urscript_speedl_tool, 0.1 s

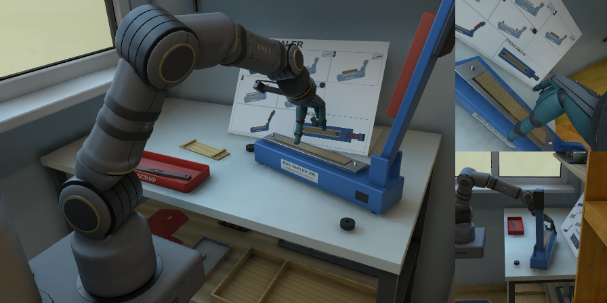R 167 372 839, 1 100 0, 75 0 66, 61, tips 13 -11 103, 13 89 104, 5 37 62. Base. Camera 484, -3 43 90, 100 7 0

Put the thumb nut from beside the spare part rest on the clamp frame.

speedl(in_tool([0.104, 0.002, -0.001, 0.00, 0.00, -0.09]), a=5)
rq_move(112)
set_thumb([0.000, 0.000, 0.000])
set_index([0.000, -0.053, 0.001])
set_middle([0.000, 0.000, 0.000])
set_base([0.000, 0.000, 0.00])
